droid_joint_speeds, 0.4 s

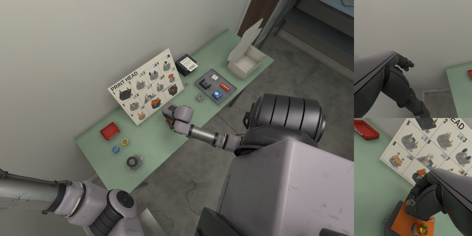R joints -20 8 105 -10 -51 30, 367 -343 933, 1 1 -100, 94 -35 1, 13, tips 15 30 124, 21 58 126, 5 59 125, -12 43 56, -28 40 51. L joints 49 -22 96 -23 -107 -2, 606 141 1349, 0 0 -100, -100 0 0, 96, tips 15 12 123, 26 -105 124, 5 -106 125, -16 -106 122, -40 -102 103. Torso joints 756. Base. Head -66 68. Camera 183 -52 1764, 15 -34 -93, -92 -40 0

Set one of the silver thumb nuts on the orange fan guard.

[0.31, -0.38, -0.35, -1.03, -0.72, 1.58, 0.99, 0.000, 0.000, 0.000, 0.000, 0.000, 0.000, 0.000, 0.000, 0.000, 0.000, 0.000, 0.000, 0.000, 0.000, 0.000, 0.00, 0.00, 0.00, 0.00, 0.00, 0.00, 0.00, 0.000, 0.000, 0.000, 0.000, 0.000, 0.000, 0.000, 0.000, 0.000, 0.000, 0.000, 0.000, 0.000, 0.000, 0.000, 0.000, 0.000, 0.000, 0.000, 0.00, 0.00]
